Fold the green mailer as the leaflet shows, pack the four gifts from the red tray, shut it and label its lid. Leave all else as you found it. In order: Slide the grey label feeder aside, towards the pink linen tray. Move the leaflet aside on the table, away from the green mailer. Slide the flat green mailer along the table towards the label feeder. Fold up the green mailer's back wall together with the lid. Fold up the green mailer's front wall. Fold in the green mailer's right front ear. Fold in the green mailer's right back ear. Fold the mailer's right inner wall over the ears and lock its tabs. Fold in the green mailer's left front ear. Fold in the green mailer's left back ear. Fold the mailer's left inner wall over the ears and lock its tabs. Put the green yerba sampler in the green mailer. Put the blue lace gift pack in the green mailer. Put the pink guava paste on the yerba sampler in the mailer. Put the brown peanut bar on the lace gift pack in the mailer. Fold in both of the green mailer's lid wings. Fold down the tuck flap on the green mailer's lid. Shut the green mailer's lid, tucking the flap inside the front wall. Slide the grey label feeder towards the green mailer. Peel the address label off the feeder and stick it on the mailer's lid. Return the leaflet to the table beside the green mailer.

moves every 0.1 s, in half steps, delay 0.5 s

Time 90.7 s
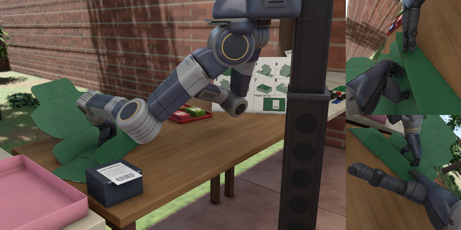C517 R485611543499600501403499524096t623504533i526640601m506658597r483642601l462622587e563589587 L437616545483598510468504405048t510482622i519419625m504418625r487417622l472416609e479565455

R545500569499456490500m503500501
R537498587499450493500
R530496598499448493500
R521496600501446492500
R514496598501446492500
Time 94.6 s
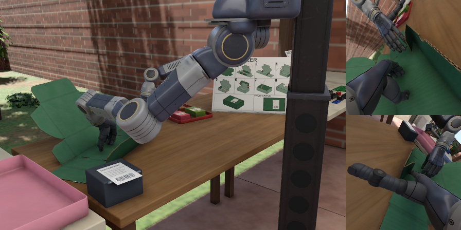C517 R471615584500600501463501407096t623504533i525640601m504655599r482642601l462622587e547541629 L437616545483598510468504405049t510483622i519419625m504418625r487417622l472416609e479565455

R525504542i499495505
R523504528i498494506
R520504514i499499502
R517504511502500499500
R516506513i500502499
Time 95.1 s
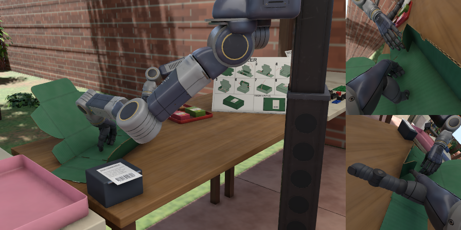C517 R473615593500600501460501408096t623504533i528644596m504653602r483642601l462622587e552541631 L437616545483598510468504405049t510483622i519419625m504418625r487417622l472416609e479565455

R514502522502502499500
R511498535503508497500
R501488560507520496500i500500499e516476510
R489482580510530494500i500501498e509466511
R473482586510534494500i500502497e494476505
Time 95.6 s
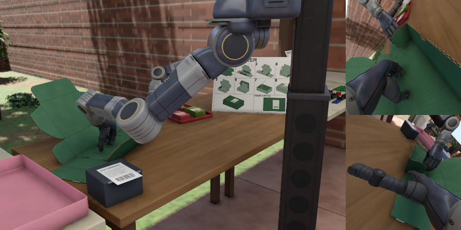C517 R479616599500600502460502408096t623504533i526640601m504653602r483642601l462622587e558542632 L437616545483598510468504405049t510482622i519419625m504418625r487417622l472416609e479565455

R456486581508532494500i500504495e470482499
R431490564508528494500e441484489
R411494546508526494500e415490477
R399496535508522494500e400496462
R398498528508518494500e390498447
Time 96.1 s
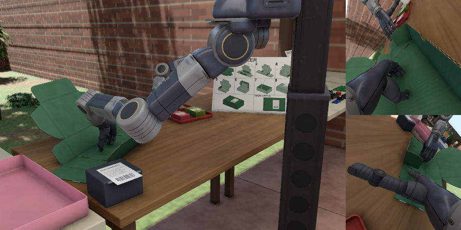C517 R480613614504600507446508417096t623504533i526639602m505653602r483642601l462622587e561537634 L437616545483598510468504405049t510483622i519419625m504418625r487417622l472416609e479565455

R414508497506510495500
R429516463504502499500
R448518447503496500500
R463514447501494502500
R480510464i501504496
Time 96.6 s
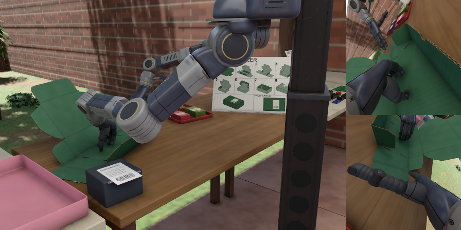C517 R459611630513599511427517433096t623504533i526640601m505653602r483642601l462622587e537535626 L437616545483598510468504405049t510483622i519419625m504418625r487417622l472416609e479565455

R491506484i502504495
Ri503504495
R497502497i503504495
Ri502501498
Ri501499500
